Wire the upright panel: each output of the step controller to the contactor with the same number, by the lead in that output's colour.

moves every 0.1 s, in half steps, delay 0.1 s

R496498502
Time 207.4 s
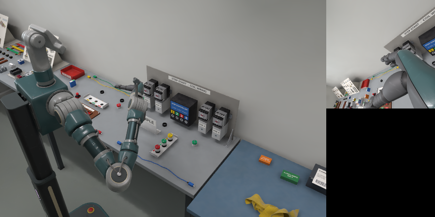C538 R448701562427507568568515572096t515488623i521606624m504606625r487607622l472604602e451728438

Rm500498500
Ri498500500m500481499r500489501l500498501
R496500500i496500500m500456485r500458494l502476507
Ri495500500m502446462r502437467l506446496
Rm502460457r503451448l507440468
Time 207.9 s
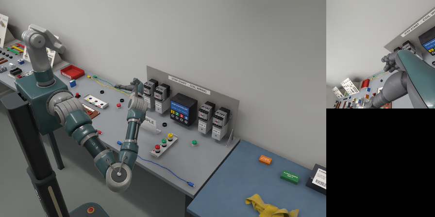C538 R448701562427507568568515572085t515488623i518605624m504571616r487575620l473588608e451728438

Ri498500500m502484470l505463455
Rl501490466
Rm500499494l500500486
Rm500500496r500500498l500502495
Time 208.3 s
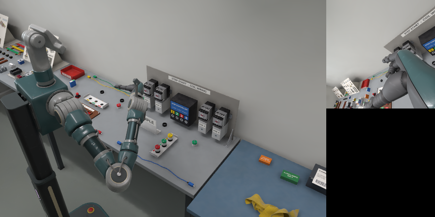C538 R448701562427507568568515572072t515488623i515605624m506544578r490540571l479538564e450728438

R496502502500500498500m500500497r500501496l500501497
R498518506498500494500
R498544512492500488500r500500498e494520508
R496572518488498482500r500500499e490534516
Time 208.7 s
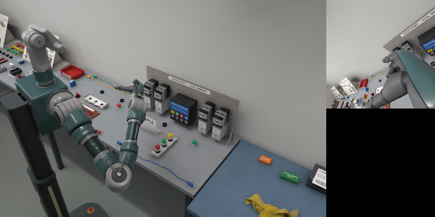C538 R449704563427510568568514572072t515488623i515606624m506544575r490540567l478539560e450728438

R492598524484496474500e488542520
R486620526479494466500e486544522
R478634526475492462500e484546526
R470642526473488460500e485548530
